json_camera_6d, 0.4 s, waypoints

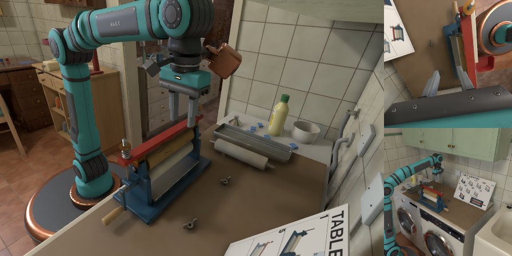R -23 -24 496, -6 87 49, -82 -33 48, 42. Base. Camera 510, 7 -87 -49
{"arm": {"position": [-0.023, -0.024, 0.496], "rotation": [-0.575, 0.371, -0.729, -0.816, -0.328, 0.477], "gripper": 0.042}, "base": [0.000, 0.000, 0.000]}

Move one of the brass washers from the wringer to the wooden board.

{"arm": {"position": [-0.148, 0.000, 0.450], "rotation": [-0.576, 0.366, -0.731, -0.815, -0.332, 0.475], "gripper": 0.042}, "base": [0.000, 0.000, 0.000]}
